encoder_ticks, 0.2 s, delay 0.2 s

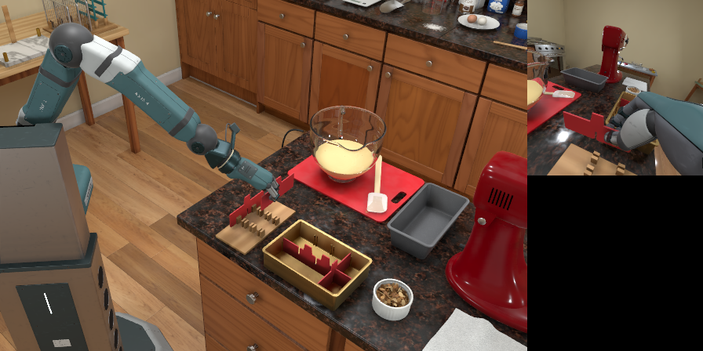R joints 105 23 111 -3 41, -64 -603 1042, 30 -40 -87, -72 -69 6, 0, tips 15 40 124, 22 53 125, 4 54 125. Torso joints 642. Base. Camera -1150 -476 1915, 80 -8 -60, -9 -100 1
3240,2305,3309,2018,2513,0,15,40,124,22,53,125,4,54,125,642,0,0,2048

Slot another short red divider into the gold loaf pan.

3239,2425,3113,2086,2513,0,16,49,121,21,46,123,4,52,124,642,0,0,2048
